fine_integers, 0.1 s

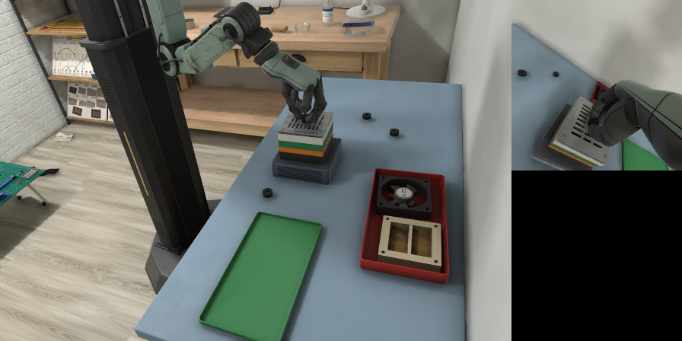R 509 -58 156, 4 2 -100, 100 7 4, 12, tips 19 41 148, 31 72 150, 7 72 149, -14 52 68. Camera 876 -818 623, -46 66 -60, 86 50 -12
50933,-5753,15568,21254,22917,593,1173,1923,4120,14770,3145,7227,14962,745,7179,14887,-1353,5185,6780

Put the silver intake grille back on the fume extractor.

50936,-5754,15260,21246,22921,598,0,2101,5639,14258,2845,6227,14662,740,6560,14614,-1351,5193,6782
